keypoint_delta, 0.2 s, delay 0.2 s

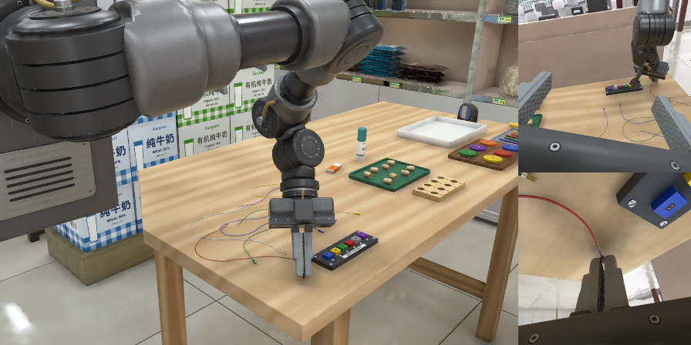R 77 455 726, 3 82 -57, 100 0 5, 3. L -37 201 1141, 65 16 -74, -74 34 -58, 110. Camera 479, 0 36 93, 100 0 0

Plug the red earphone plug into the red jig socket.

R512454517502515523510517532 L500500500499500500499499500
